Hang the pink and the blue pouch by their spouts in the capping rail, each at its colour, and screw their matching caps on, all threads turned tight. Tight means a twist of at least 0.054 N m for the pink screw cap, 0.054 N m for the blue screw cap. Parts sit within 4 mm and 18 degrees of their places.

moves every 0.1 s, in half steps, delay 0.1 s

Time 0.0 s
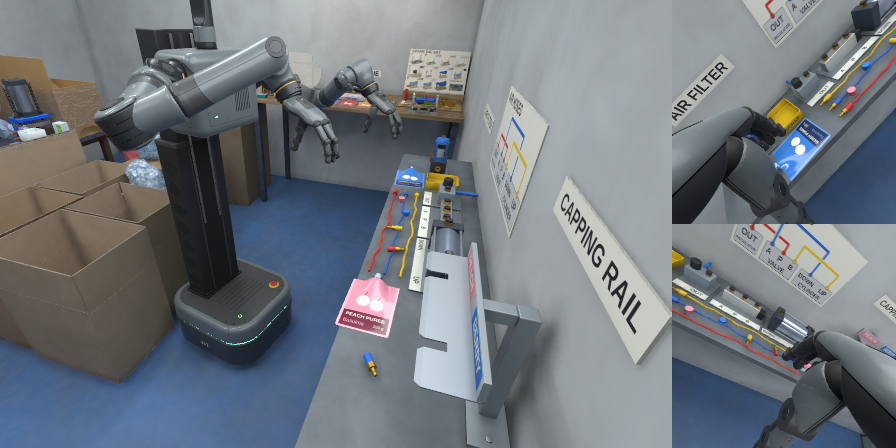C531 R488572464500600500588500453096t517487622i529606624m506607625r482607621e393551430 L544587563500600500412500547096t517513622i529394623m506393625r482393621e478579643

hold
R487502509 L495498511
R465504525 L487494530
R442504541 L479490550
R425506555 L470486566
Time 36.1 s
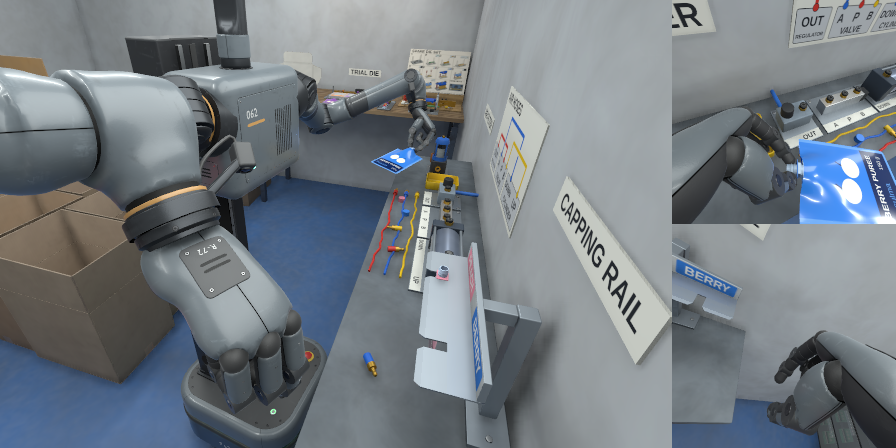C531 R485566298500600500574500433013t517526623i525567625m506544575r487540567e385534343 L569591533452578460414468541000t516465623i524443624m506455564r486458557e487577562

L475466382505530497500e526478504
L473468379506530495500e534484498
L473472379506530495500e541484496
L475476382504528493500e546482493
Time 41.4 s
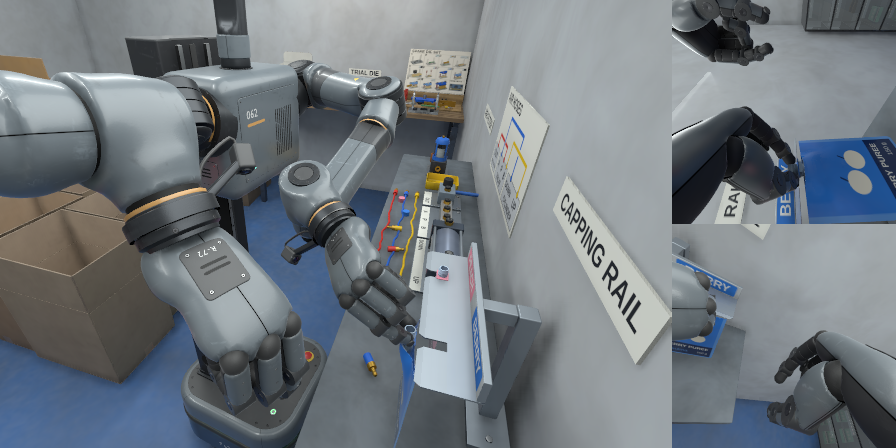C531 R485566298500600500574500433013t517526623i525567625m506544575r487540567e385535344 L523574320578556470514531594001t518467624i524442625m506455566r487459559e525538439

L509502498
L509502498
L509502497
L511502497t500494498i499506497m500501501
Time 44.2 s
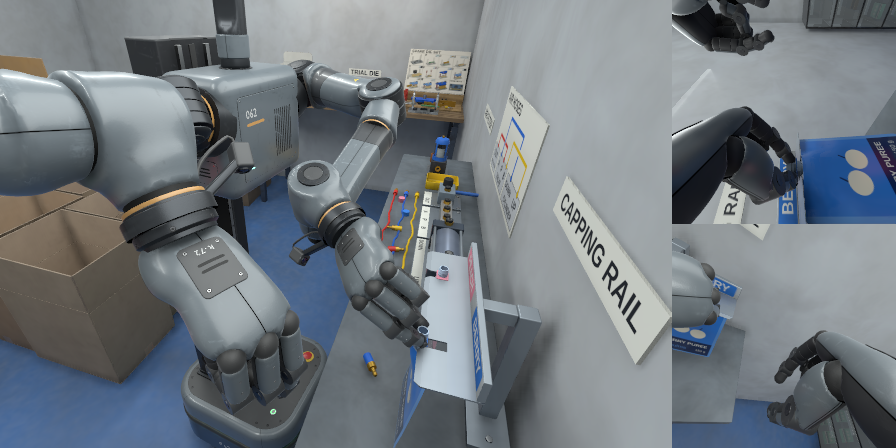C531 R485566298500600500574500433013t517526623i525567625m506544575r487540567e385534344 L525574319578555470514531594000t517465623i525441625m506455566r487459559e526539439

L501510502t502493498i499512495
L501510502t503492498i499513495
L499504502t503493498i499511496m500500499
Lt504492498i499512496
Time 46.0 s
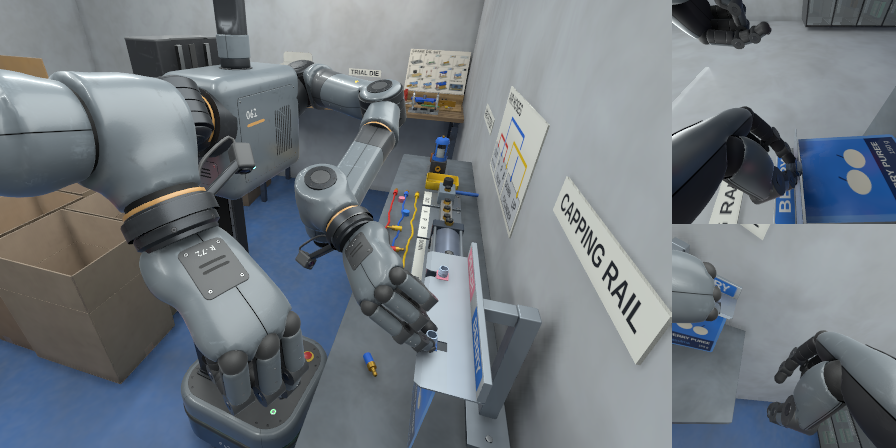C531 R485566298500600500574500433013t517526623i525567625m506544575r487540567e385534344 L528574318578555471513531594000t517464623i524442625m506455564r486457556e526539439

L513502500
L513502500
L511502499
L506502500
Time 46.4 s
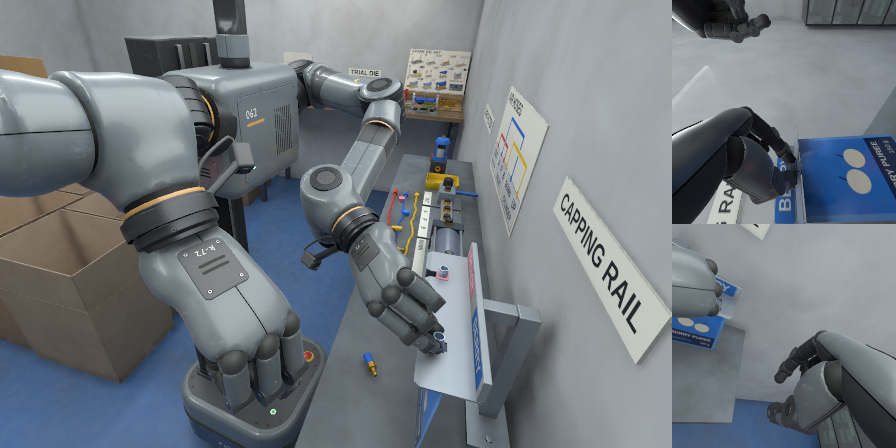C531 R485566298500600500574500433013t517526623i525567625m506544575r487540567e385534344 L530574318578555471513531594000t517464623i524442625m506455564r486457556e526539439

hold
hold
Lt502494498i499508497
L502500501t501499500i500502500
Lt500501500i500499500
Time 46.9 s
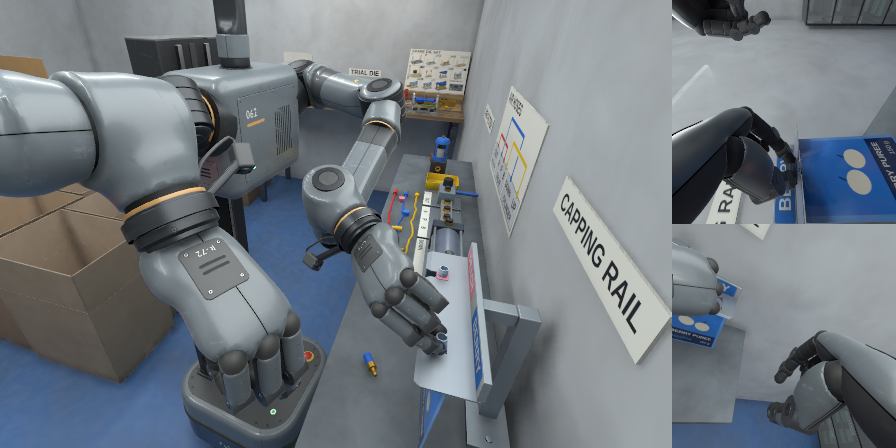C531 R485566298500600500574500433013t517526623i525567625m506544575r487540567e385534344 L531574318578556471513531594000t517465623i525441625m506455564r486457556e526539439

L502498501t500502500i500499500
L502496501t500502500i500498500
L502490501t500503500i500498500
L499484502t500507500i500493499m500501503r500501502
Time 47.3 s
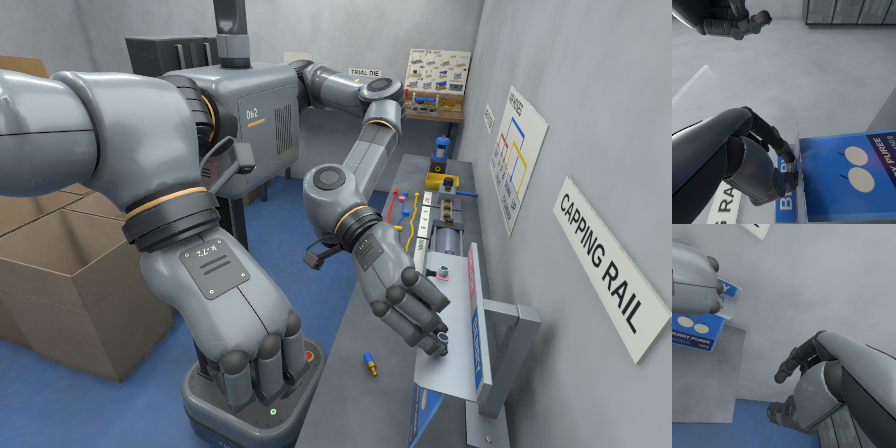C531 R485566298500600500574500433013t517526623i525567625m506544575r487540567e385534344 L531574318578556471513531594003t517467623i525439625m506455564r486457556e526539439

L499478504t500508500i501492499m500500506r500502506
L497470511503504505500i500494500m500501507r500503506
L496466526505508512500t500504501m500500506r500502507
L499468558509514517500m500500505r500501505e552462557
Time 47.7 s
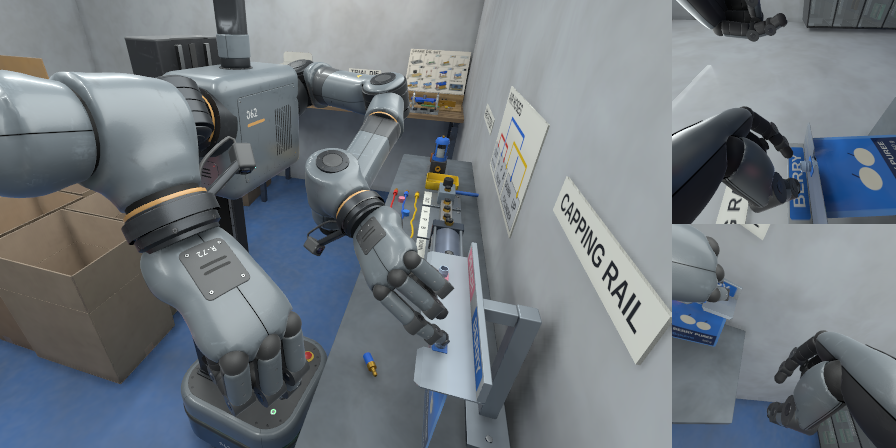C531 R485566298500600500574500433013t517526623i525567625m506544575r487540567e385534343 L530569319576558470514530594014t516474623i525431625m506456570r487459562e527536441

L504472591515518521500
L510482612517520522500m500500502
L513496619518520522500m500500501r500500501
L515506619518518522500m500500501e548468619
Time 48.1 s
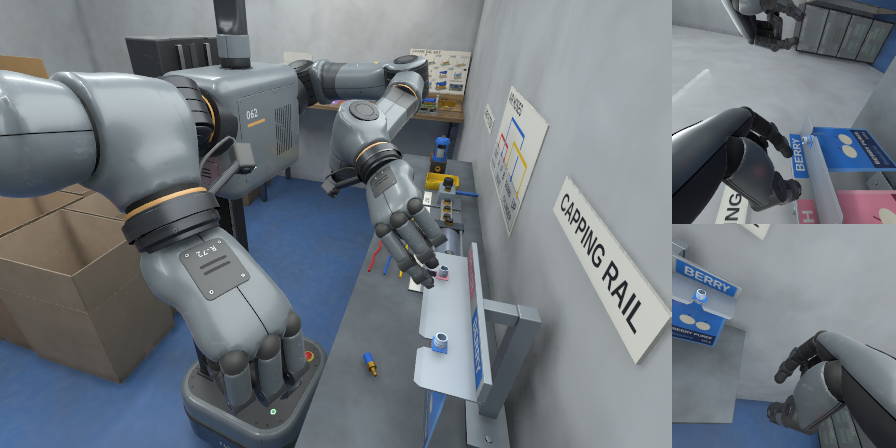C531 R485566298500600500574500433013t517526623i525567625m506544575r487540567e385534344 L531564339562571467523523594016t516476624i525431625m506456574r487460566e541529457

L516510620519518520500
L517514618519518520500
L519516618517518520500
L519518618518516518500
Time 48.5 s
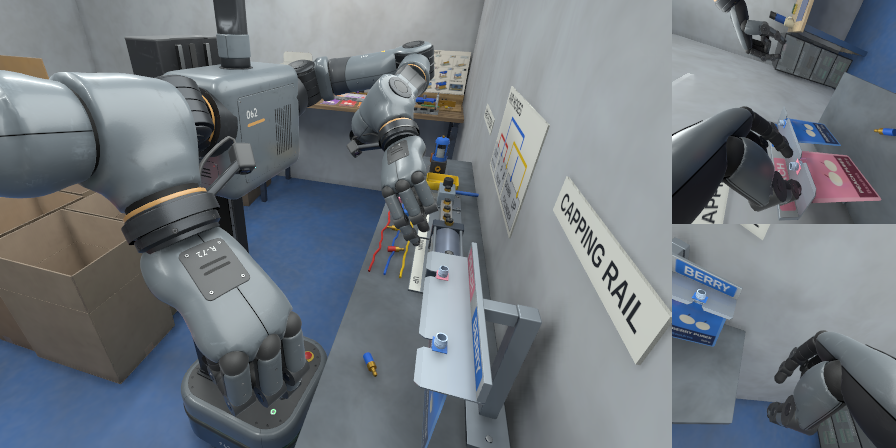C531 R485566298500600500574500433013t517526623i525567625m506544575r487540567e385534344 L535567364547583469534515593016t516476624i525431625m506456575r487460567e549523483

L519520616518516518500e484458610
L519520616518516518500
L520522615516516515500
L522524615516516515500
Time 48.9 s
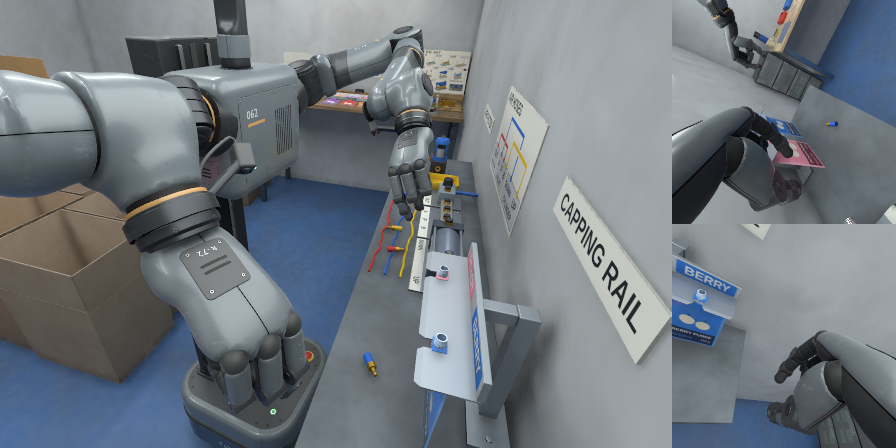C531 R485566298500600500574500433013t517526623i525567625m506544575r487540567e385534344 L539572392532591475545509589016t516476624i525431625m506456575r487460567e545515513

L521528617516516515500
L520528615516518515500
L522528615515518513500
L523528613515518513500
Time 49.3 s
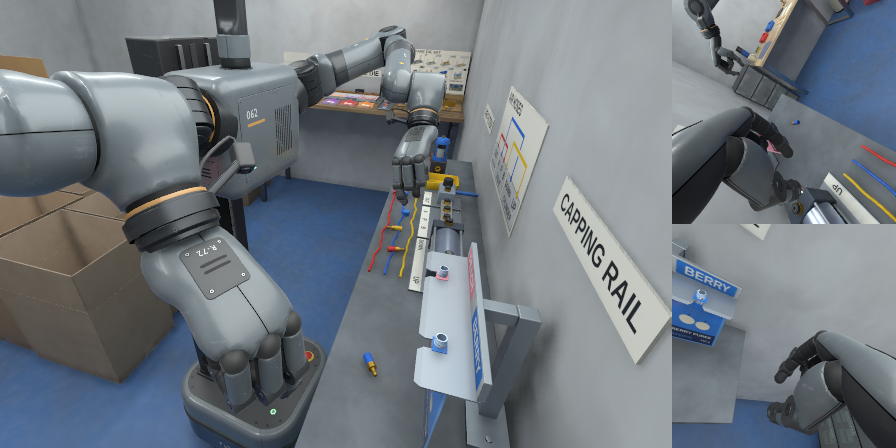C531 R485566298500600500574500433013t517526623i525567625m506544575r487540567e385534344 L543577414521596480554505584016t516476624i525431625m506456575r487460567e540516528

L522530615515518513500e460506557
L522532615515518513500
L521532613514518510500
L523536613514520510500
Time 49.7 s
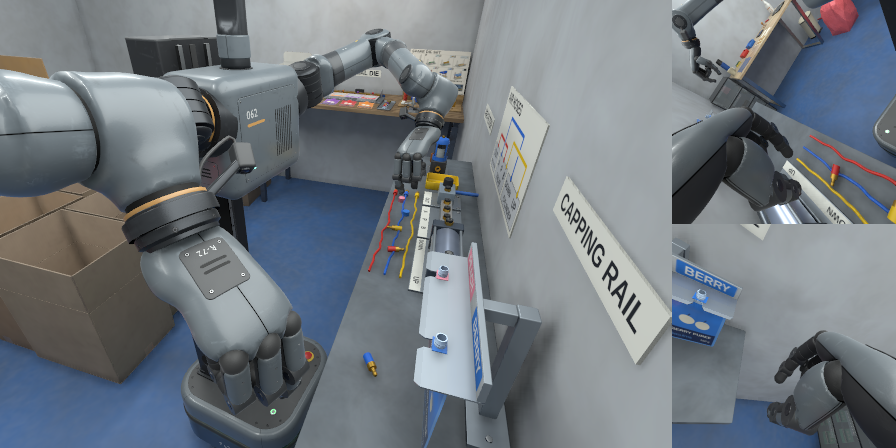C531 R485566298500600500574500433013t517526623i525567625m506544575r487540567e385535344 L547584439511599488565502576016t516476624i525431625m506456575r487460567e531518541

L524536614514520510500
L524536614512520508500
L523538611510520507500
L521542613510522507500
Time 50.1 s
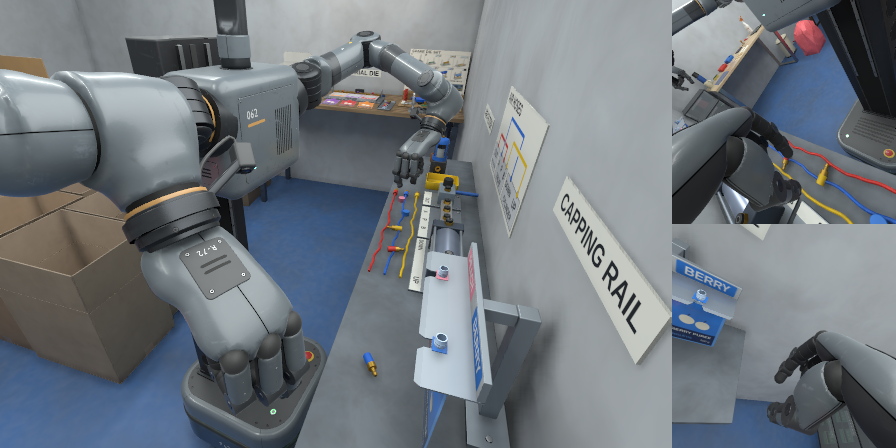C531 R485566298500600500574500433013t517526623i525567625m506544575r487540567e385535344 L552591464504600494575501566016t516476624i525431625m506456575r487460567e524520549

L521544611511522505500
L521548611511522503500
L520552606510522503500
L518554595503522503500
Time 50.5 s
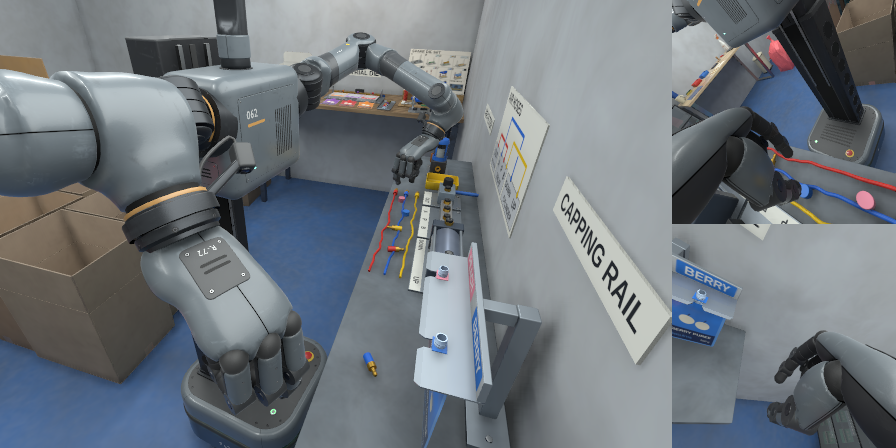C531 R485566298500600500574500433013t517526623i525567625m506544575r487540567e385535344 L556601487500600500585500553016t516476624i525431625m506456575r487460567e520522552

L513552577499522502500
L508544548498516499500
L503536526500510500500e511500493
L501520511501506498500e508498494
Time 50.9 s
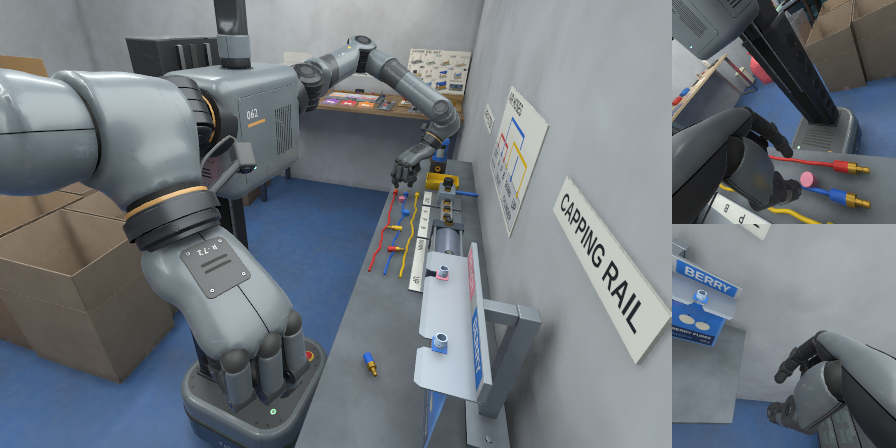C531 R485566298500600500574500433013t517526623i525567625m506544575r487540567e385535344 L559611501499600499591501541016t516476624i525431625m506456575r487460567e520524553

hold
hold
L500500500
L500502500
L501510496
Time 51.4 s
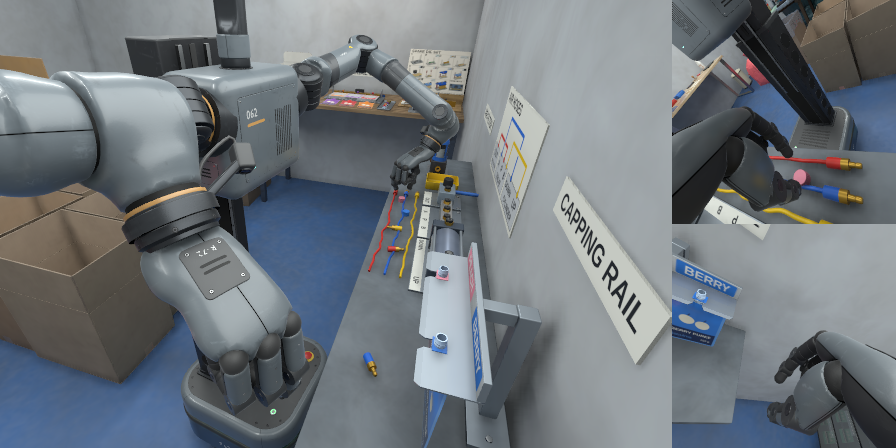C531 R485566298500600500574500433013t517526623i525567625m506544575r487540567e385534344 L559613502500600500592500539016t516476624i525431625m506456575r487460567e520524553

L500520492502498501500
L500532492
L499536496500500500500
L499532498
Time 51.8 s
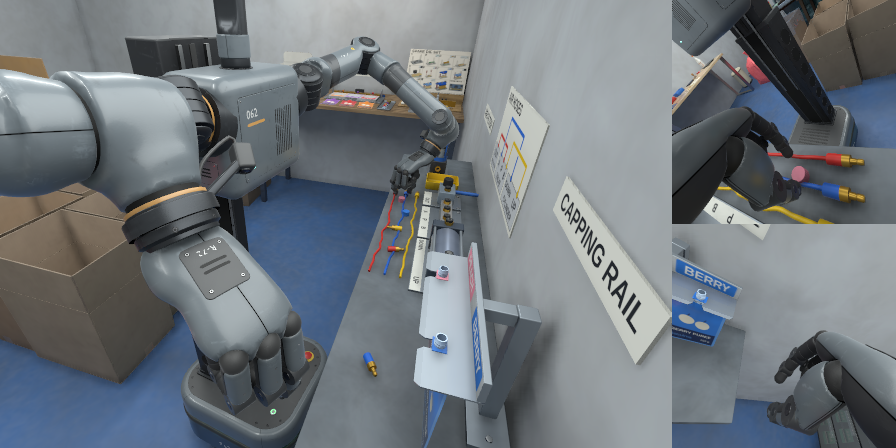C531 R485566298500600500574500433013t517526623i525567625m506544575r487540567e385534344 L559618500499600501592500540016t516476624i525431625m506456575r487460567e523526551

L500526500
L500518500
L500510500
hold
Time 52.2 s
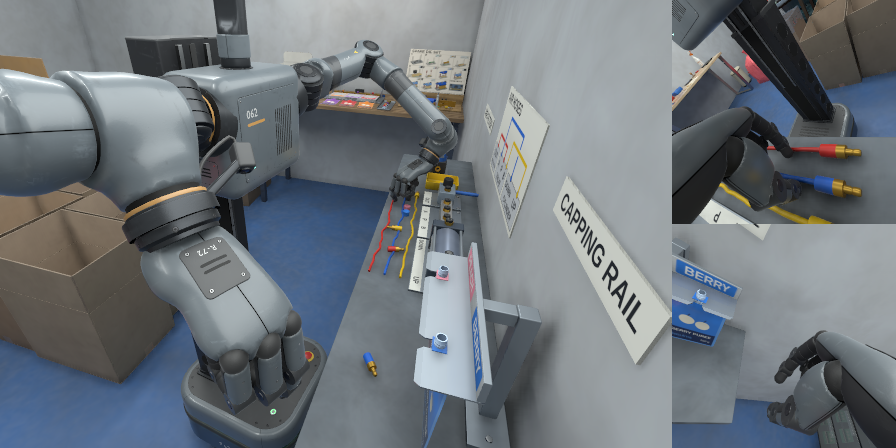C531 R485566298500600500574500433013t517526623i525567625m506544575r487540567e385534344 L559622500500600500592500540015t517476624i525431625m506456575r487460567e525527550

hold
hold
L499488498499502502500
L497470489499508502500
L502458465499518502500
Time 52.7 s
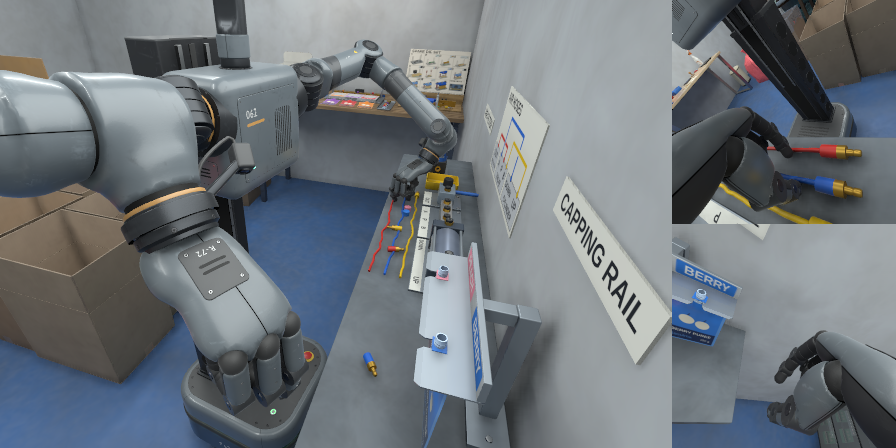C531 R485566298500600500574500433013t517526623i525567625m506544575r487540567e385534344 L559622500500600501592500539016t517476624i525431625m506456575r487460567e524527551

L505458447499530502500
L508466446499536502500
L509476455500536500500
L505490468501528498500
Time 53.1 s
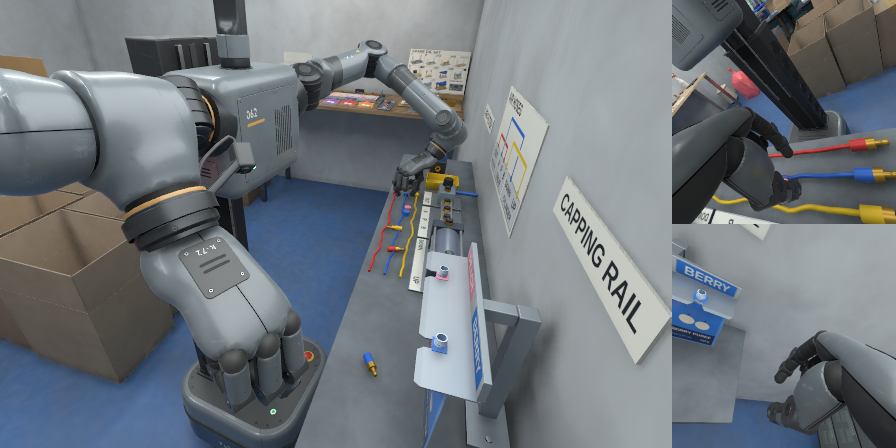C531 R485566298500600500574500433013t517526623i525567625m506544575r487540567e385534344 L560613489499600500598501517016t517476624i525431625m506456575r487460567e531527545

L499502481501518498500
hold
L498502499
hold
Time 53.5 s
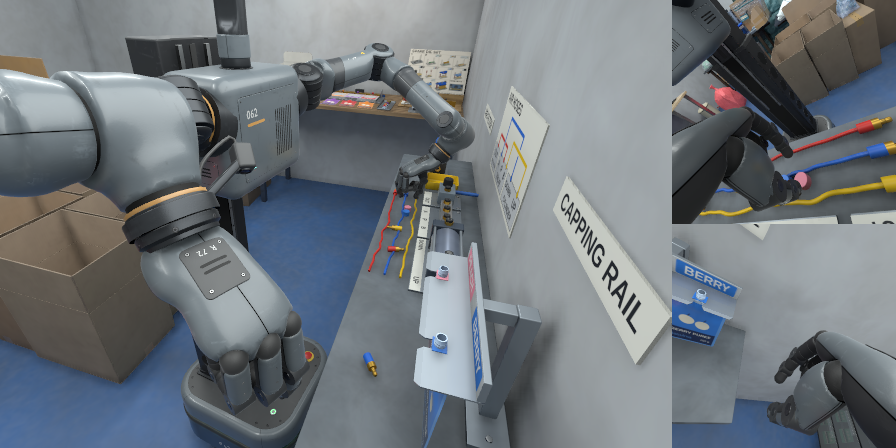C531 R485566298500600500574500433013t517526623i525567625m506544575r487540567e385534344 L560612486500600501600500506016t517476624i525431625m506456575r487460567e533528543

hold
L501510496498500501500
L504520495
L504530495
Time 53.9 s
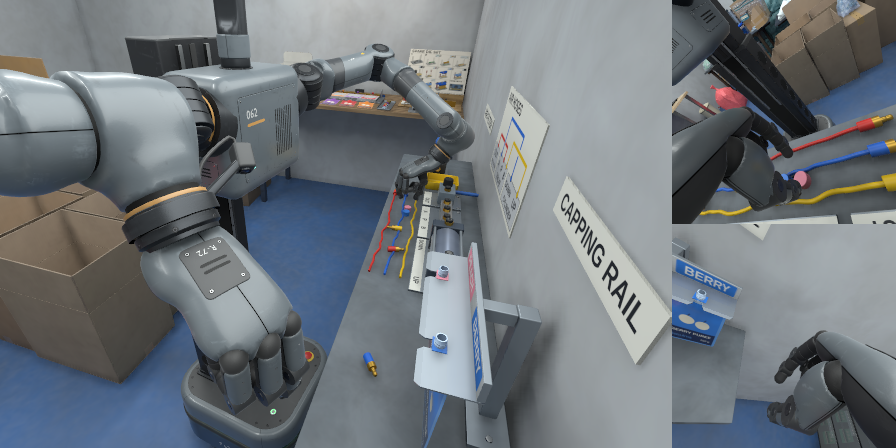C531 R485566298500600500574500433013t517526623i525567625m506544575r487540567e385534344 L560614485499600500600501506016t517476624i525431625m506456575r487460567e533529543

L504536495
L501532496e509506490
L501524498
L501514498
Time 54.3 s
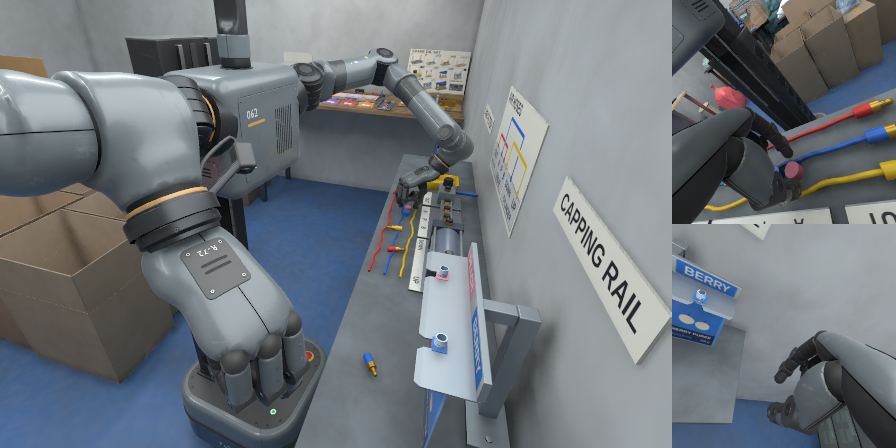C531 R485566298500600500574500433013t517526623i525567625m506544575r487540567e385534344 L561621484499600500600501506016t517476624i525431625m506456575r487460567e535531540

L500510500
hold
L499502502
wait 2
L499500502t500494500i499505500
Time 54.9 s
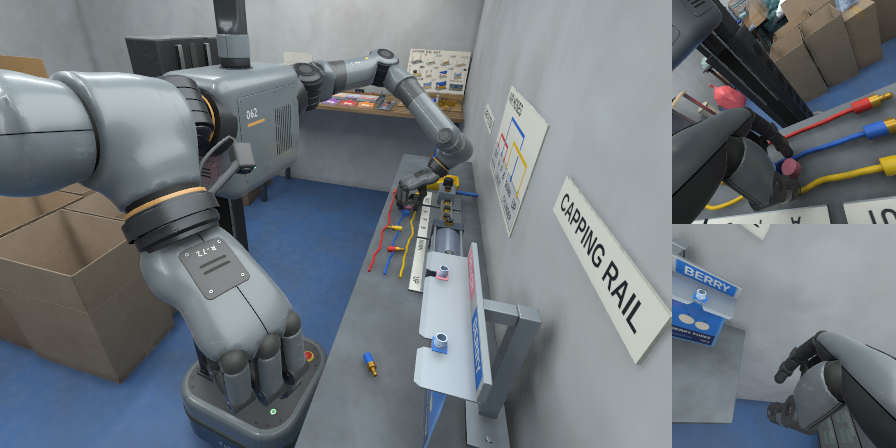C531 R485566298500600500574500433013t517526623i525567625m506544575r487540567e385534344 L561622484500600500600500506015t516476624i525431625m506456575r487460567e536532540

L499498504
Li499506500
Lt500494500i499506500
Lt500495500i499506500
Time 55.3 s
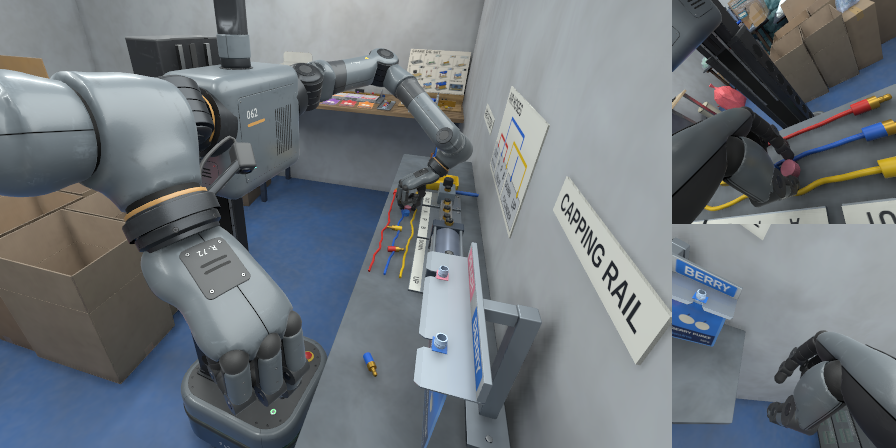C531 R485566298500600500574500433013t517526623i525567625m506544575r487540567e385534344 L561622485500600500600500506008t516471624i525436625m506456575r487460567e536532540

Lt501496499i500504499
Lt502492497i499508497m500500497r500500497
Lt502488496i499511495
L500498500501500498500t502488496m500500497r500500497
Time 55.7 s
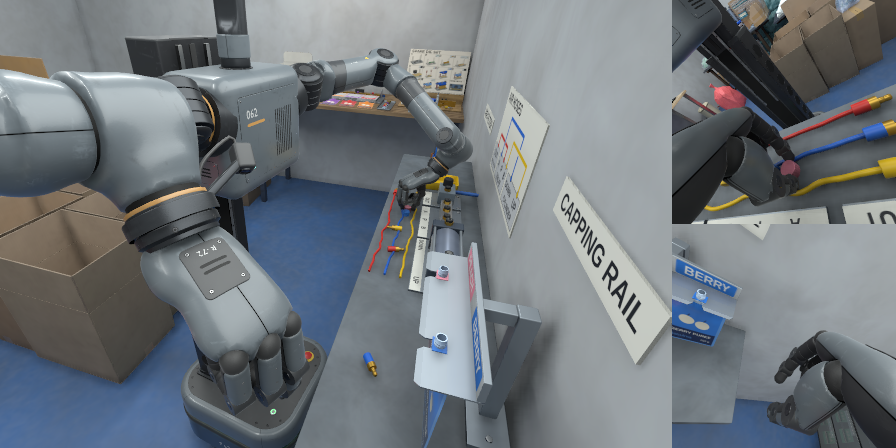C531 R485566298500600500574500433013t517526623i525567625m506544575r487540567e385534344 L561622485499600500600501506005t516469624i525438625m506456573r487460565e536532540

L500486500t502487497i499512496m500500497r500500497
L499468498t503487497m500500497r500500497
L495446488500490500500m500500497r500500497
L494428479500476500500
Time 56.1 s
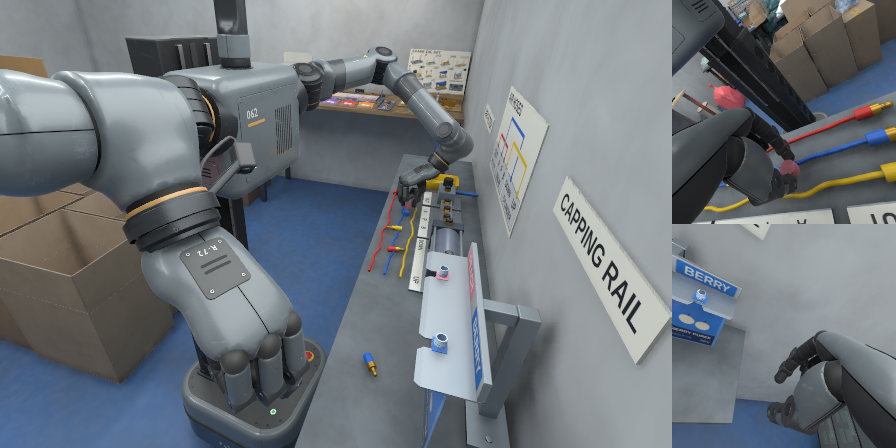C531 R485566298500600500574500433013t517526623i525567625m506544575r487540567e385534344 L560617484500600500600500507004t515468623i525438625m506456570r487460561e535530541

L491418462502464501500t504488497i499513496m500500497r500500497
L489416445502456501500
L487424431501452498500
L486432423501450498500m500500497r500499499e492474500
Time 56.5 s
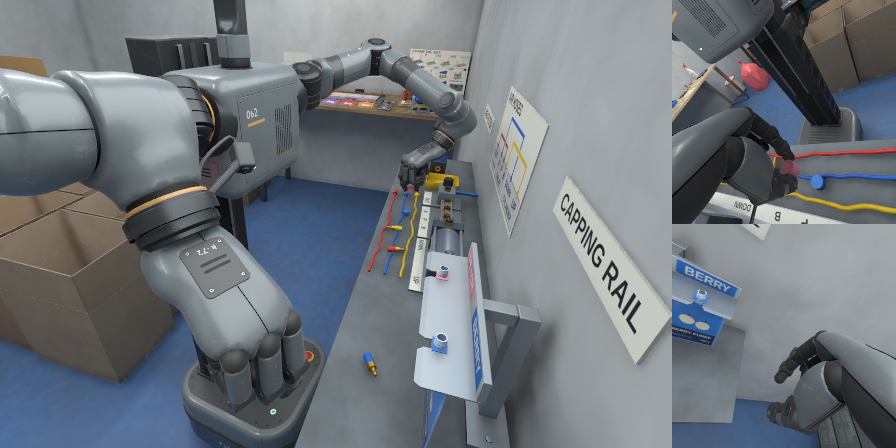C531 R485566298500600500574500433013t517526623i525567625m506544575r487540567e385534344 L558598473501600501592498539004t515468624i525438625m506456566r487460558e530524544

L487442417500448500500
L486448412500448500500
L487454411501448498500m500499499r500499499
L488458409501448498500
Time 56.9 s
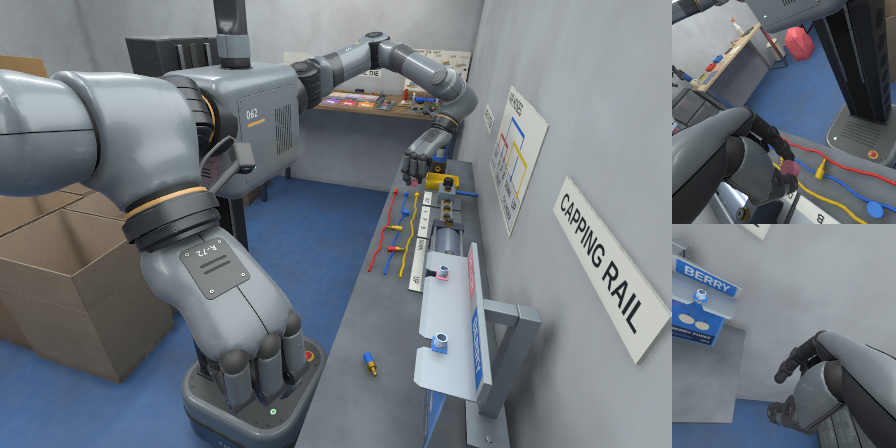C531 R485566298500600500574500433013t517526623i525567625m506544575r487540567e385534344 L555586454502600503571497571005t515468624i525438625m506456564r487459557e531520542

L488464407499446498500
L487466404499446496500e514480473
L488470407499450496500e519476466
L488472407499452498500e522478461
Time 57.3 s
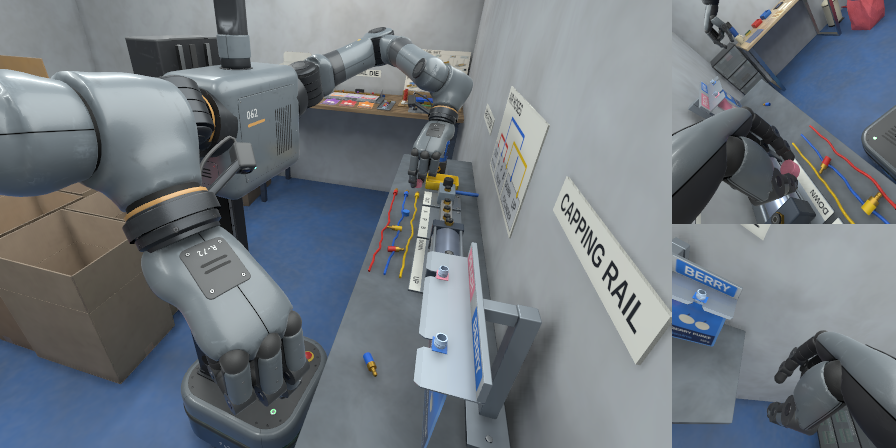C531 R485566298500600500574500433013t517526623i525567625m506544575r487540567e385534344 L552579437502600504542496590005t515468624i525438625m506455563r487458557e533517538

L490478409499452498500e523482457
L490480414499454498500e521478450
L491480418497456497500
L491482418497456497500
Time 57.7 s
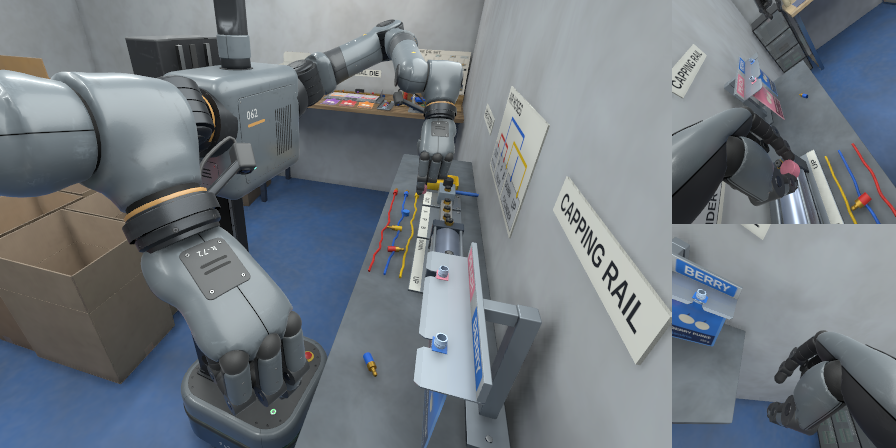C531 R485566298500600500574500433013t517526623i525567625m506544575r487540567e385535344 L550574417502600504509496600005t515468624i525438625m506455563r487458557e538513528

L492484416499456498500t505488496r500499500
L492484414499454496500
L492484408497450495500
L492484402497448495500e510476397
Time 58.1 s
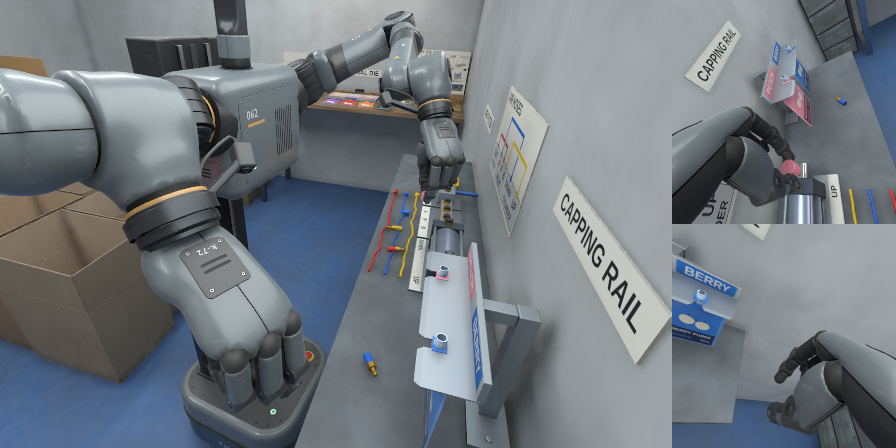C531 R485566298500600500574500433013t517526623i525567625m506544575r487540567e385535343 L547570399502600504475497597005t516468623i525438625m506455563r486457557e542508513

L492486400497446497500e501476385
L492486400497446497500e492480381
L494488402497446497500e482486378
L494490402497444497500e471492374
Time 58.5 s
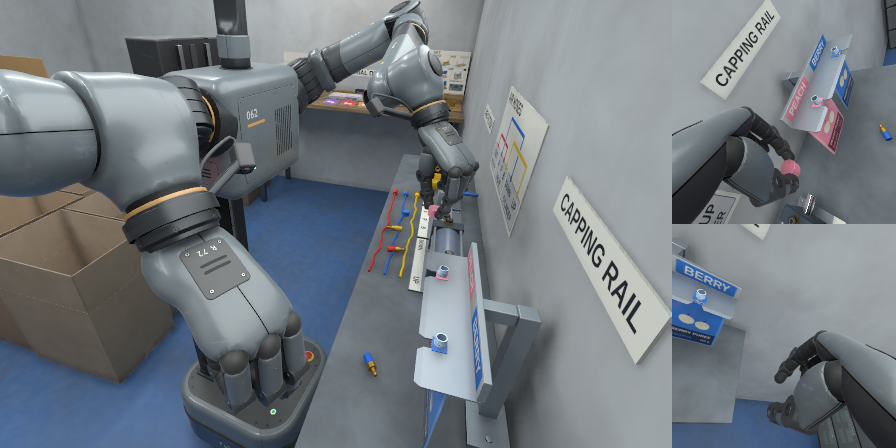C531 R485566298500600500574500433013t517526623i525567625m506544575r487540567e385535343 L545566378501600502439499579005t517469623i525438625m506455563r486457557e542503490

L493492404497444497500e459498373
L492494408499444498500
L493498419499448498500
L495502434497454497500
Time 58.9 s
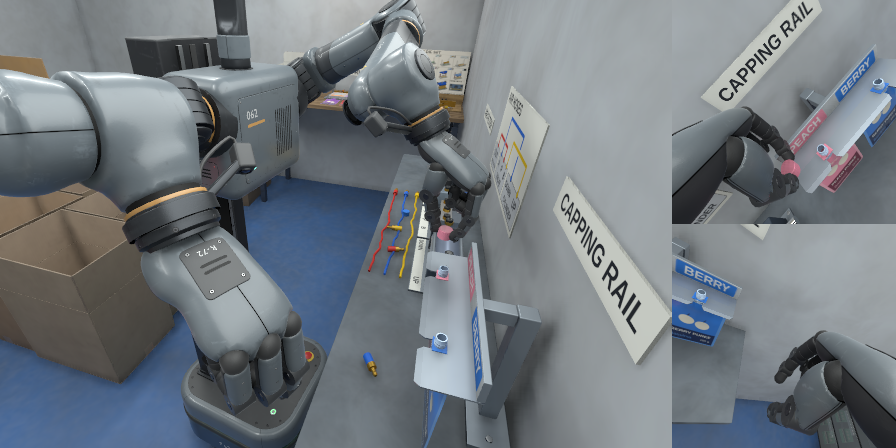C531 R485566298500600500574500433013t517526623i525567625m506544575r487540567e385535343 L543565358500600501412500548005t517469623i525438625m506455563r486457557e534502463

L495508455499468498500
L495512475499482498500
L498508491
L501502498
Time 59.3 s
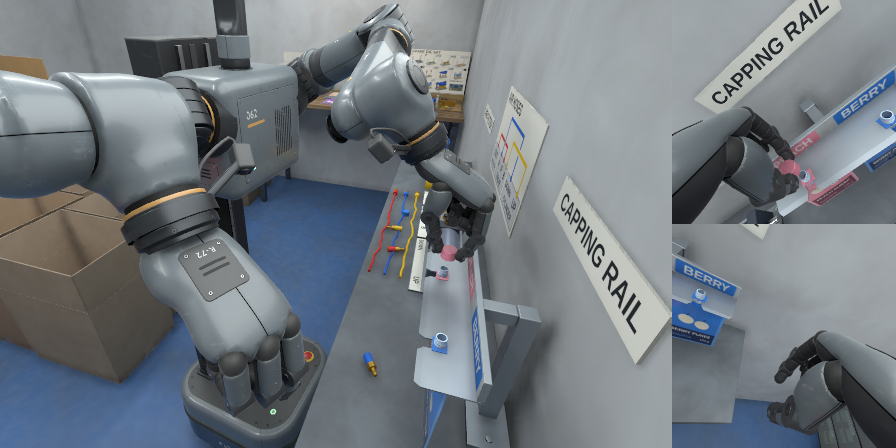C531 R485566298500600500574500433013t517526623i525567625m506544575r487540567e385535343 L541566349501600501404501529005t517469623i525438625m506455563r486457557e525507448

hold
hold
hold
L500504500
L498508499499500502500
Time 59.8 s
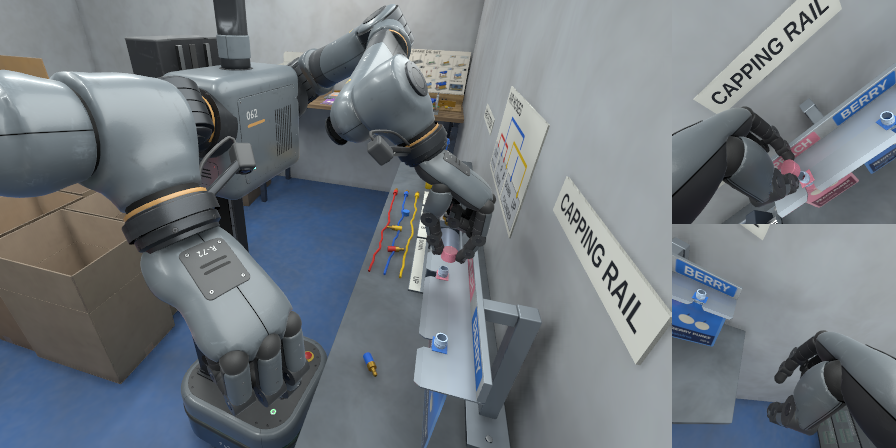C531 R485566298500600500574500433013t517526623i525567625m506544575r487540567e385535343 L542567349501600500404501529005t517469623i525438625m506455563r486457557e525507447

L498510501t502488497i499513495
L498510501
L498510499
L498510499
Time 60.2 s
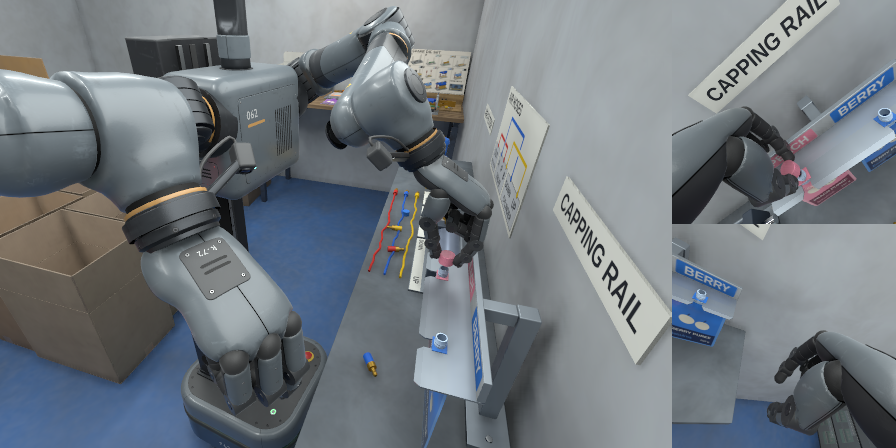C531 R485566298500600500574500433013t517526623i525567625m506544575r487540567e385535343 L541569349501600500404501529006t516469624i525439625m506455563r486457557e525508447

L500510500
L499512502
L499510502
L500508500e498496501
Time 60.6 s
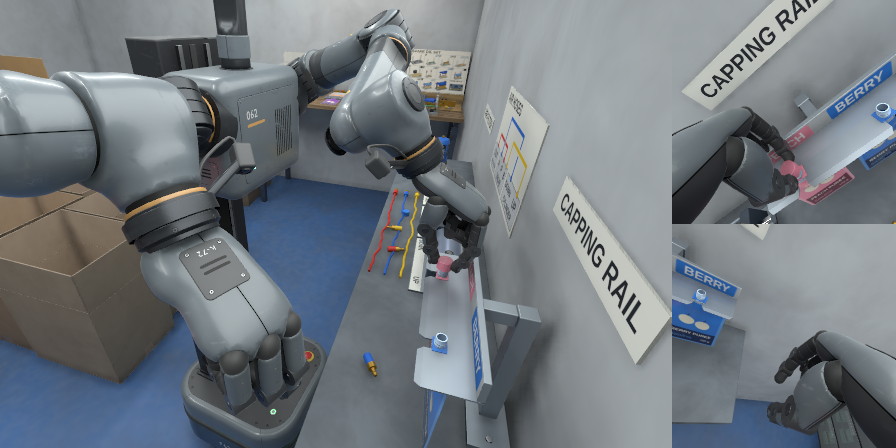C531 R485566298500600500574500433013t517526623i525567625m506544575r487540567e385535343 L541571349501600500404500529006t515469624i525439625m506455563r486457557e526509447

L500506500
L498506499
L500508500
L500506500
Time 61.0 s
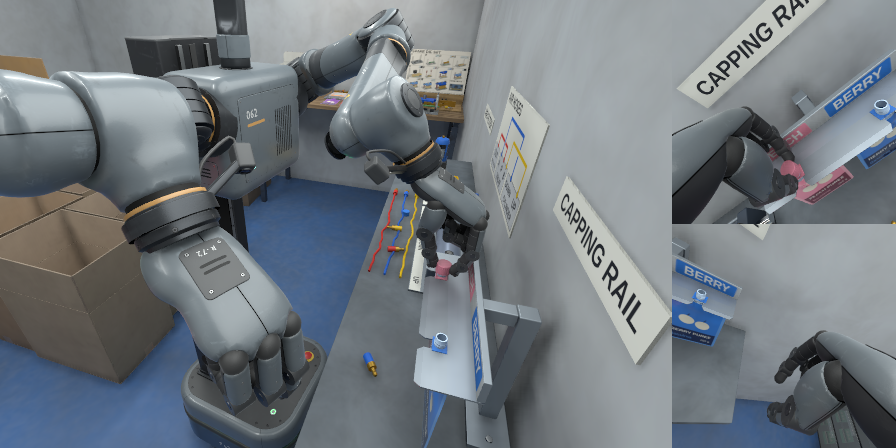C531 R485566298500600500574500433013t517526623i525567625m506544575r487540567e385534344 L541573348501600500404501529006t515469624i525439625m506455563r486457557e525509447

hold
L499502502t504490498i499508498
hold
L500500500t504488497i499511497
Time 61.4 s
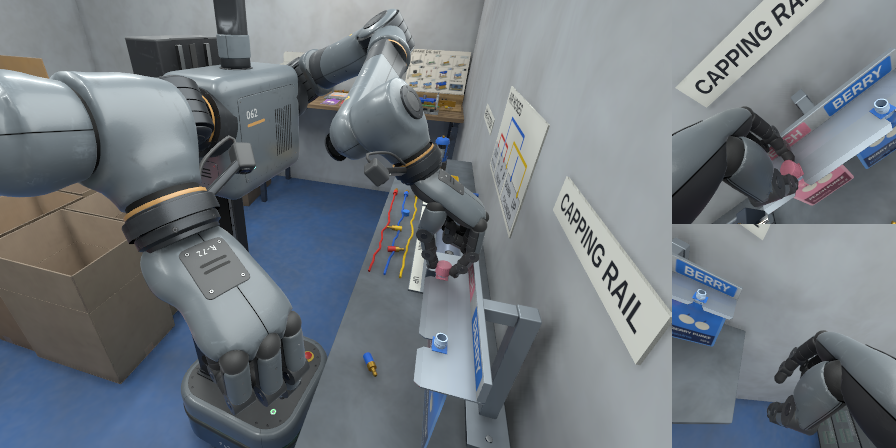C531 R485566298500600500574500433013t517526623i525567625m506544575r487540567e385534344 L541573348501600500404501529006t516469624i525439625m506455563r486457557e525509446

Lt504487497i499512496
hold
hold
hold
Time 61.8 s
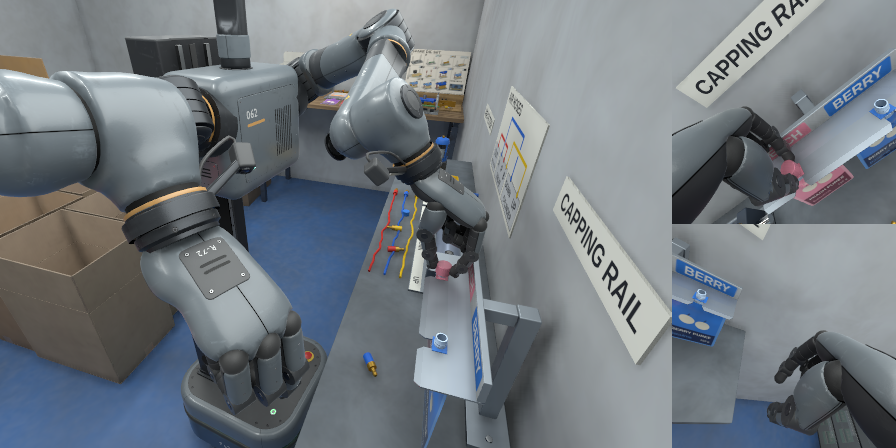C531 R485566298500600500574500433013t517526623i525567625m506544575r487540567e385534344 L541573348501600500404501529006t516469624i525439625m506455563r486457557e525509446

hold
Lt504486496i499513495
L500502500499514502500t504483495i499516494
L500502500499534502500t504482494
L502502501499560502500
L502502501499586502500
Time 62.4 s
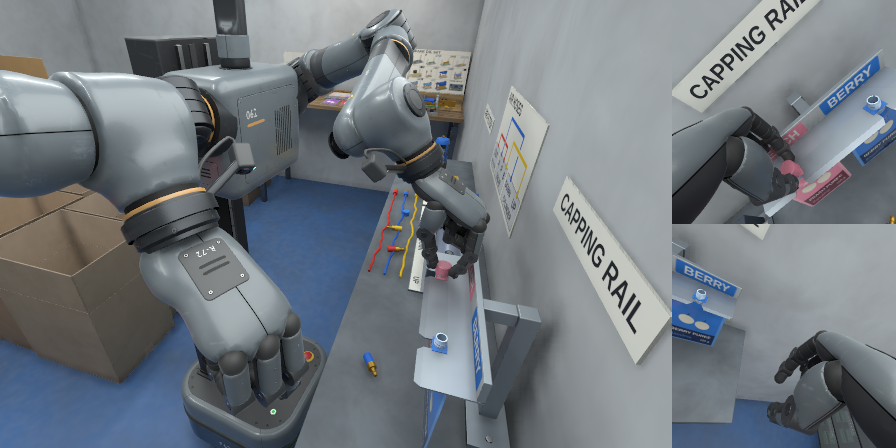C531 R485566298500600500574500433013t517526623i525567625m506544575r487540567e385534344 L541573348500600500408500540005t516469624i525439625m506455563r486457557e528509449

L499502502499600502500
L500502500499604502500
L501502498500604500500i498517493
L502500499500602500500
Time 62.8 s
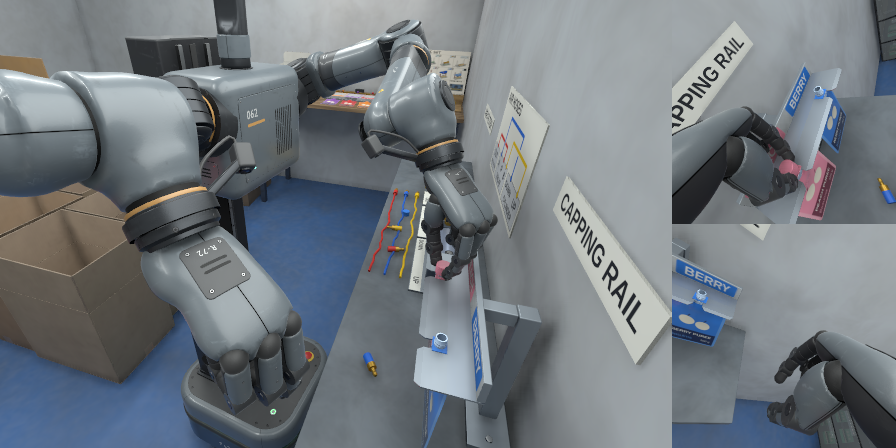C531 R485566298500600500574500433013t517526623i525567625m506544575r487540567e385534344 L541573348500600500455499589004t516468623i525439625m506455563r486457557e538514461

L503500497498594501500
L501500496498582501500
L501498498500572500500
L499498498500566500500
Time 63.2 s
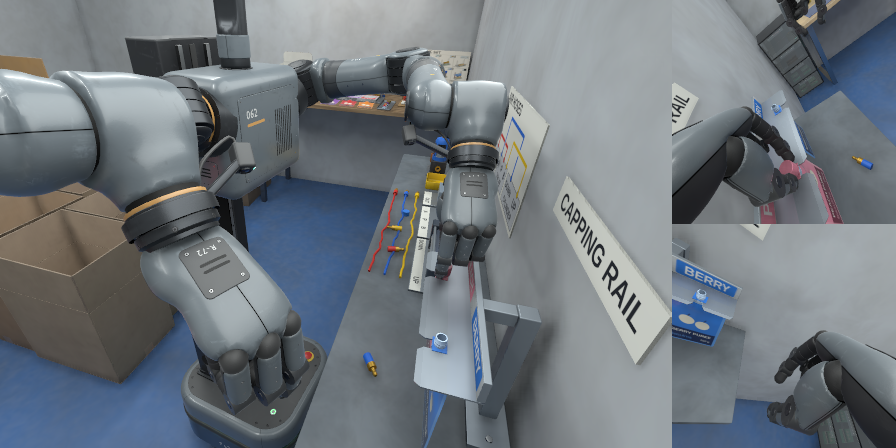C531 R485566298500600500574500433013t517526623i525567625m506544575r487540567e385534344 L541573348500600500523500597005t516468623i525439625m506455563r486457557e542526460

L499498498500556500500
L499498498500544500500
L499500498500528500500
L498500499500514500500
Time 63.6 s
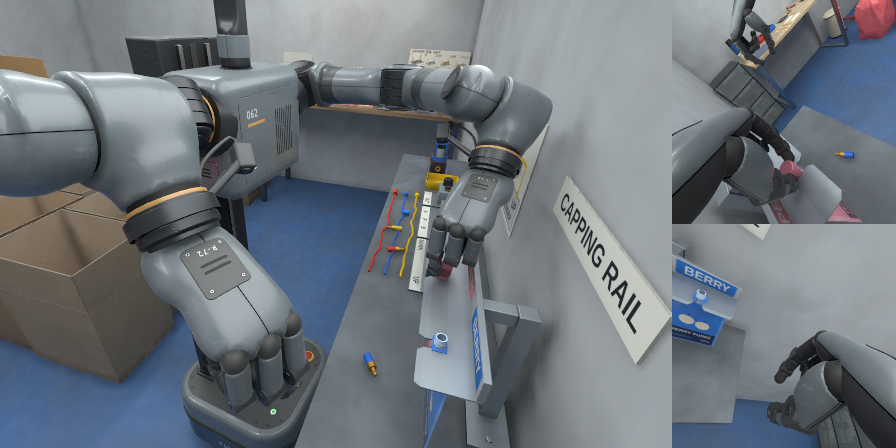C531 R485566298500600500574500433013t517526623i525567625m506544575r487540567e385534343 L541573348500600499562500578005t516469623i525440625m506455563r486457557e536532450

L498498499
Lt504486496i499514495
Lt503490498i499509497r500500499
Lt503489497i499511496
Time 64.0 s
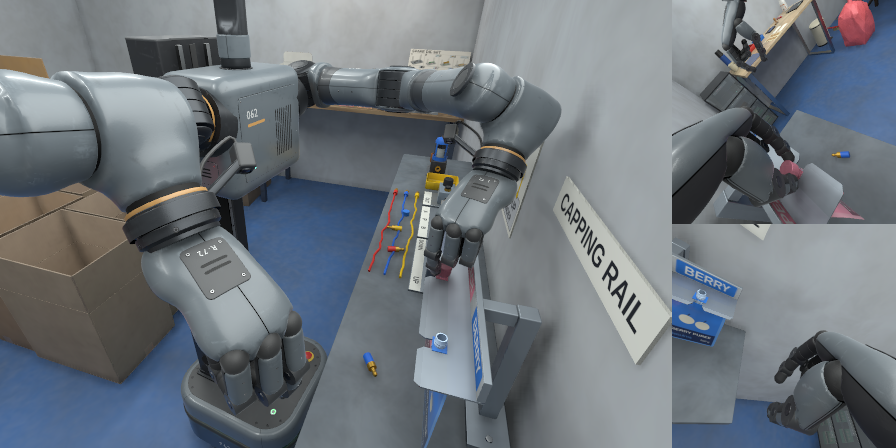C531 R485566298500600500574500433013t517526623i525567625m506544575r487540567e385534343 L541573348500600499565500576005t516469624i525439625m506455563r486457557e535532449

Lt502491498i499508498
Li499507498
Lr500500501
hold
